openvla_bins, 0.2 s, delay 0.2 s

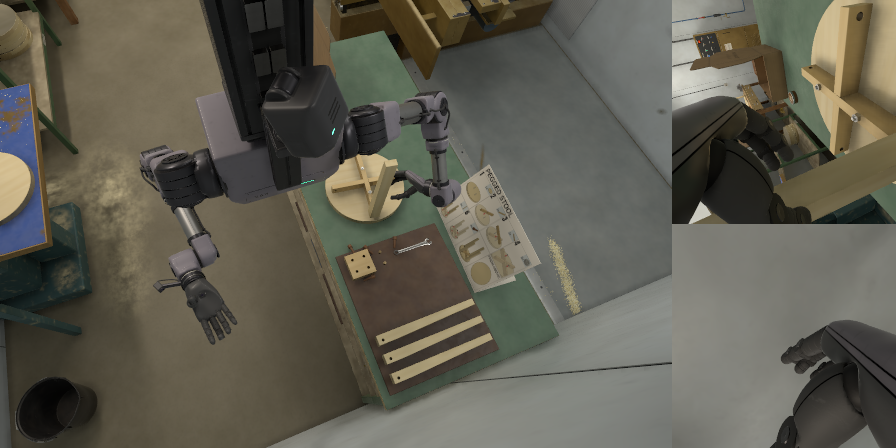R -318 229 953, 39 8 -92, 42 87 26, 96, tips 15 -12 123, 26 105 124, 5 106 125, -16 106 122, -40 102 103. L 214 -129 1517, -87 37 32, 20 87 -45, 44, tips 15 -17 124, 23 -77 125, 5 -77 125, -13 -77 121, -34 -77 109. Base. Camera 2409, 5 -40 -92

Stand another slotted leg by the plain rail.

128 128 128 128 128 128 255 128 128 128 128 128 128 128 128 128 128 128 128 128 128 128 129 128 128 128 128 128 117 128 128 128 128 128 128 128 128 128 128 128 128 128 128 128 128 128 128
